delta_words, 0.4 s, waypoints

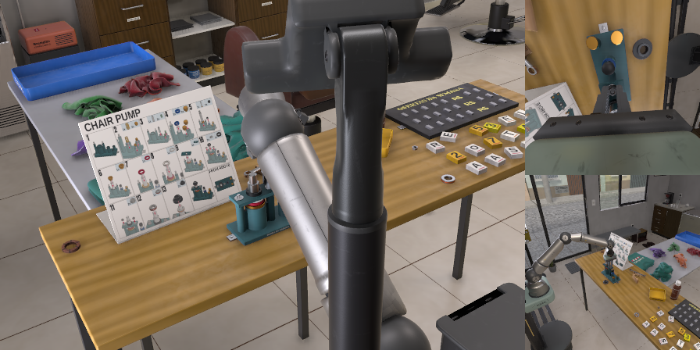R -29 743 1234, 0 100 0, 42 0 -91, 13. Base. Camera 861, -3 51 86, 100 6 0

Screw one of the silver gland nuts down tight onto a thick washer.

R left 2 near 1 cw 51 close 13 B500500500
